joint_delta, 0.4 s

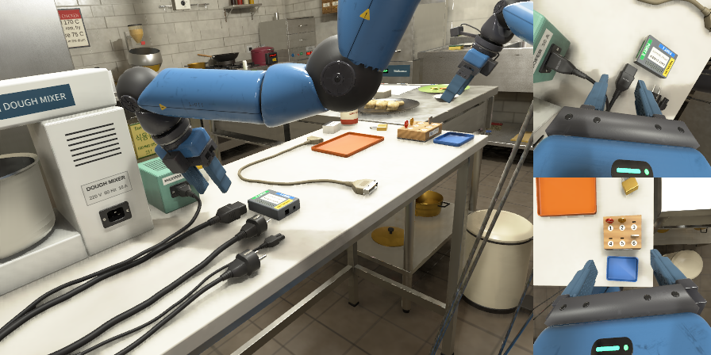R joints 32 -14 124 22 -87 135, 408 -325 134, 50 13 -86, 27 -96 1, 94. L joints 36 18 78 24 -107 88, 473 395 79, 6 -43 -90, -88 -44 16, 48. Torso joints 802. Base. Camera -146 656 343, 79 -49 -37, -56 -82 -11

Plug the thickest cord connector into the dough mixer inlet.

L522510455545485317500 B500500500
